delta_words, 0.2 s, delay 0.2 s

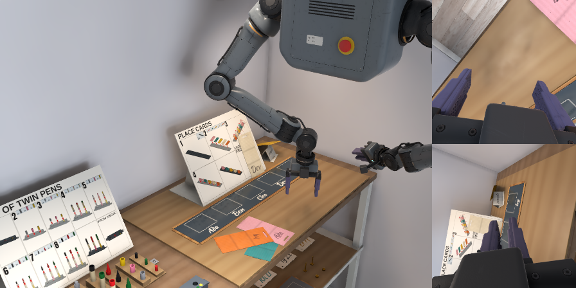R 550 783 1621, -35 34 87, 61 79 -7, 16. L 328 888 1517, 0 100 0, -99 0 15, 94. Base. Camera 1004, 0 42 91, 100 -1 0

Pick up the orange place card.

R left 23 down 24 near 31 ccw 13 tipleft 22 L left 71 down 31 near 87 cw 35 B500500500
